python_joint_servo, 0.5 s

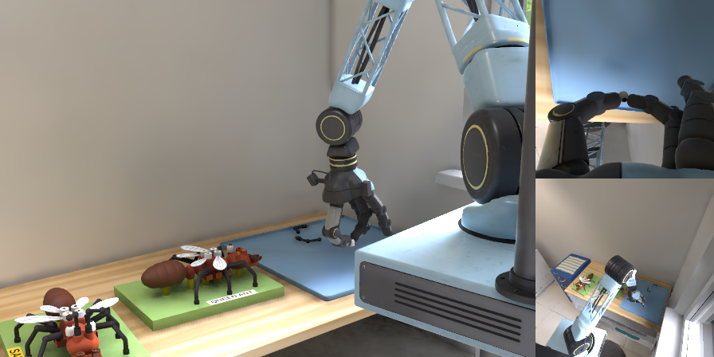R joints 40 37 20 122 -47 28 109, 555 -256 863, -1 -15 -99, 0 -99 15, 9, tips 0 -18 158, 30 95 176, 0 14 160, -30 94 176. Torso joints 524. Camera -353 921 1361, 69 -69 -23, -71 -70 -2
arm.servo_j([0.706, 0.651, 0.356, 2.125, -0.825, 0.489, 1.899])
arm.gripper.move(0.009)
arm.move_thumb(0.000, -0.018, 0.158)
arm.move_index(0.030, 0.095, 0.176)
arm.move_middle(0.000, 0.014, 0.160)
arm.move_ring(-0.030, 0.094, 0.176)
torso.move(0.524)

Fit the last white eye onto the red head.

arm.servo_j([0.528, 0.667, 0.451, 2.049, -0.792, 0.597, 1.909])
arm.gripper.move(0.000)
arm.move_thumb(0.000, -0.013, 0.154)
arm.move_index(0.030, 0.096, 0.176)
arm.move_middle(0.000, 0.004, 0.156)
